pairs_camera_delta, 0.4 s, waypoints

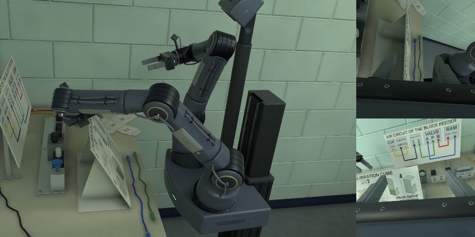R -132 -233 1702, -94 28 -21, -29 -31 91, 110. L -317 5 1412, 14 26 95, 91 -41 -3, 71. Base. Camera 1788, 10 -90 -42

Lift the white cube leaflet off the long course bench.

R: position x=+0 y=+0 z=+1 rotation rx=+0.0 ry=-0.1 rz=+0.0 | L: position x=-36 y=-17 z=+52 rotation rx=-8.1 ry=+1.8 rz=-2.8 grip=-11 | base forward=+0 left=+0 turn_left=+0.0
